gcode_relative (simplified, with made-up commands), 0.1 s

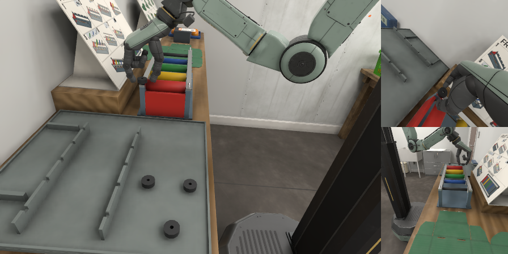R 605 -146 995, 0 0 -100, 98 19 0, 22, tips 19 28 148, 20 86 150, 8 52 90, -13 49 80. Base. Camera 486 516 1268, -4 -83 -55, -100 0 8

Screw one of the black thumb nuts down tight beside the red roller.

G91 G1 X1.2 Y0.5 Z0.3 A0.0 B0.0 C0.0 S21.7
